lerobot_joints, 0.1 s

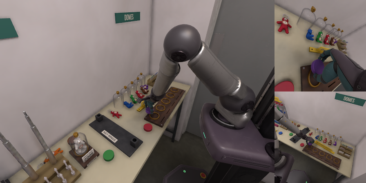R joints -23 51 -43 124 24 -4 30, 424 -183 916, -11 -6 -99, 53 -85 0, 51, tips 15 14 124, 24 80 125, 6 80 125, -10 41 58, -22 41 53. Torso joints 778. Base. Camera 346 510 1499, 19 -82 -54, -97 -23 0
{"j1.pos": -22.8, "j2.pos": 51.2, "j3.pos": -42.6, "j4.pos": 123.7, "j5.pos": 23.6, "j6.pos": -4.0, "j7.pos": 30.0, "grip.pos": 53, "thumb_x.pos": 15.3, "thumb_y.pos": 14.1, "thumb_z.pos": 124.1, "index_x.pos": 23.7, "index_y.pos": 79.9, "index_z.pos": 125.2, "middle_x.pos": 6.2, "middle_y.pos": 79.6, "middle_z.pos": 125.3, "ring_x.pos": -9.7, "ring_y.pos": 40.9, "ring_z.pos": 58.1, "little_x.pos": -21.6, "little_y.pos": 41.1, "little_z.pos": 52.6, "t1.pos": 778.4, "forward.pos": 0.0, "left.pos": 0.0, "turn_left.pos": 0.0}

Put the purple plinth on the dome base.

{"j1.pos": -1.7, "j2.pos": 46.3, "j3.pos": -32.3, "j4.pos": 128.1, "j5.pos": 9.9, "j6.pos": -17.8, "j7.pos": 24.3, "grip.pos": 37, "thumb_x.pos": 15.3, "thumb_y.pos": 21.4, "thumb_z.pos": 123.4, "index_x.pos": 23.0, "index_y.pos": 76.3, "index_z.pos": 124.9, "middle_x.pos": 6.2, "middle_y.pos": 75.0, "middle_z.pos": 124.5, "ring_x.pos": -9.7, "ring_y.pos": 41.1, "ring_z.pos": 58.0, "little_x.pos": -21.3, "little_y.pos": 41.2, "little_z.pos": 52.5, "t1.pos": 778.4, "forward.pos": 0.0, "left.pos": 0.0, "turn_left.pos": 0.0}
